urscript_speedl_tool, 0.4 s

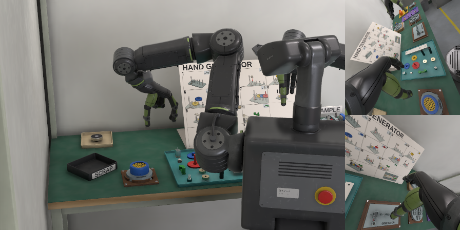R 348 574 1730, 0 100 0, 17 0 98, 96, tips 15 -12 123, 21 106 124, 4 106 125, -13 107 122, -28 104 102. L -41 616 1640, 1 100 0, -85 1 -53, 73, tips 15 -3 125, 24 -91 126, 6 -93 125, -10 -41 65, -21 -39 59. Base. Camera 1571, 0 34 94, 100 1 0

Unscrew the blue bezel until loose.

speedl(in_tool([0.000, 0.000, 0.000, 0.00, 0.00, 0.00]), a=5) # right
rq_move(0) # right
set_thumb([0.000, 0.000, 0.000]) # right
set_index([0.000, 0.000, 0.000]) # right
set_middle([0.000, 0.000, 0.000]) # right
set_ring([0.000, 0.000, 0.000]) # right
set_little([0.000, 0.000, 0.000]) # right
speedl(in_tool([0.006, 0.053, 0.056, 0.00, 0.00, 1.79]), a=5) # left
rq_move(52) # left
set_thumb([0.000, 0.007, -0.001]) # left
set_index([0.000, -0.005, -0.001]) # left
set_middle([0.000, -0.002, 0.000]) # left
set_ring([0.000, 0.003, 0.000]) # left
set_little([-0.001, 0.001, 0.002]) # left
set_base([0.000, 0.000, 0.000])
